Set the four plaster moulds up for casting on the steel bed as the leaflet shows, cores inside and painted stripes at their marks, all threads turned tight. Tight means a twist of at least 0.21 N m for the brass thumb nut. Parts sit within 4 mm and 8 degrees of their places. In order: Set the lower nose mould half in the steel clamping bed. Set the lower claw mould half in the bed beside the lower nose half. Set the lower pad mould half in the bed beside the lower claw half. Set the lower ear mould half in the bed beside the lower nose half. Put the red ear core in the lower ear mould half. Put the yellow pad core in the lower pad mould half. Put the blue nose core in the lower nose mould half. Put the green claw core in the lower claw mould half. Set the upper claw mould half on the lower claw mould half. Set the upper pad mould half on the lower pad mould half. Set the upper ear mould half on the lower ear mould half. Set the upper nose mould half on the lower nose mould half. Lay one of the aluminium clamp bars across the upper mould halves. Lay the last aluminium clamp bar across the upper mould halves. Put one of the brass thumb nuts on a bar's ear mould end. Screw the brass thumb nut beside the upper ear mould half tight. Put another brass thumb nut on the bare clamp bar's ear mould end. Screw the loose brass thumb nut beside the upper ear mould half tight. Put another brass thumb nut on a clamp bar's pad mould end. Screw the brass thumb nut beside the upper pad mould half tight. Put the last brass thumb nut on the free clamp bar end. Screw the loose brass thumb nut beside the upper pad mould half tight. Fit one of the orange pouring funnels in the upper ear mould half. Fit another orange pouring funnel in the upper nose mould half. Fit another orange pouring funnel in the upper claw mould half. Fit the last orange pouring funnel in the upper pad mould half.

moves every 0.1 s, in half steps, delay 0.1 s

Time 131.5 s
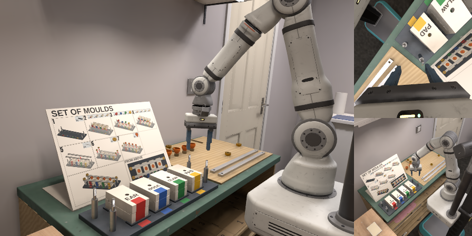C511 R528576488499600499400499492064e581450455

R600512597502544498500
R602516593500544498500
R605520589500544498500
R607524585502544498500
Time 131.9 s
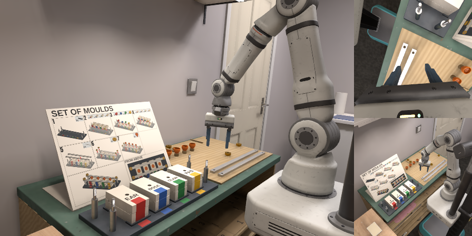C511 R549578507500600499403500524064e588449461

R609530582502544498500
R608538575502542498500
R601548567502538498500
R587556558502532498500
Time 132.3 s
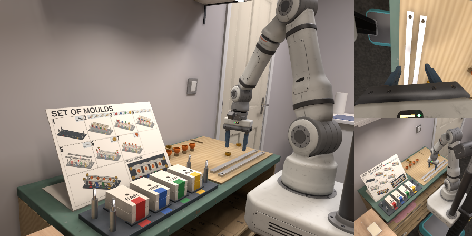C511 R571585523500600499415500552064e592451471

R561558539500522498500
R536554523500512500500
R515538509502506500500
R506520503
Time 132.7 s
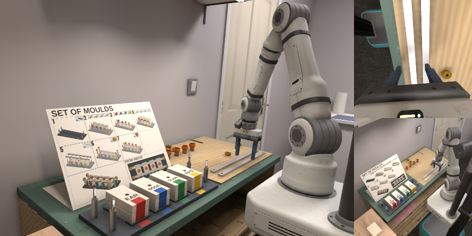C511 R583596530499600499423500564064e594457485

hold
hold
hold
R500500500
hold
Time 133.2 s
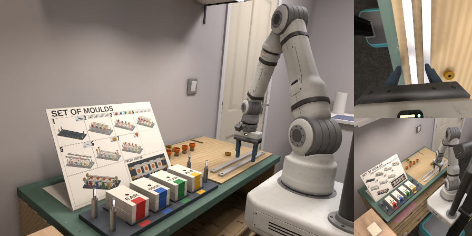C511 R583598530500600500423500564064e594458487

hold
hold
R500500500500500500462
hold
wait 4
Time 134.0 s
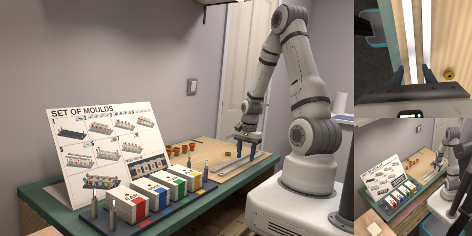C511 R583598530500600500423500564045e594458487

hold
hold
R500506500
R500514500
